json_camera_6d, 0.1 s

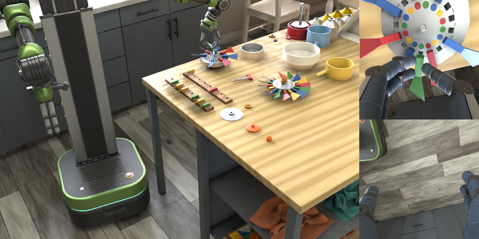R -435 -2 1401, 6 82 57, 35 52 -78, 126, tips 0 -75 146, 12 74 147, -12 74 147. L 167 -390 2183, 13 83 54, -98 20 -7, 7, tips 0 12 145, 12 -12 147, -12 -12 146. Base. Camera 1810, -6 -82 -56
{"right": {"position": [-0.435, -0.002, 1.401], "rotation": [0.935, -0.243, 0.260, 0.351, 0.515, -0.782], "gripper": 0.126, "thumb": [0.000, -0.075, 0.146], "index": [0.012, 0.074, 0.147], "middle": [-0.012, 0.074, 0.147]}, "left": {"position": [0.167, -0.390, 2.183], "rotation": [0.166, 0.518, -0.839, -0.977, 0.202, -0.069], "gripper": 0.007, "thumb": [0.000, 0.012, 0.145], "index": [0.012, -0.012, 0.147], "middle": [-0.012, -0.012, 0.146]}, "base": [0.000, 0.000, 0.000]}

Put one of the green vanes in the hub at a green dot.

{"right": {"position": [-0.435, -0.002, 1.401], "rotation": [0.935, -0.242, 0.260, 0.351, 0.515, -0.782], "gripper": 0.126, "thumb": [0.000, -0.075, 0.146], "index": [0.012, 0.074, 0.147], "middle": [-0.012, 0.074, 0.147]}, "left": {"position": [0.168, -0.388, 2.183], "rotation": [0.166, 0.518, -0.839, -0.977, 0.202, -0.069], "gripper": 0.000, "thumb": [0.000, 0.005, 0.142], "index": [0.012, -0.005, 0.144], "middle": [-0.012, -0.004, 0.143]}, "base": [0.000, 0.000, 0.000]}
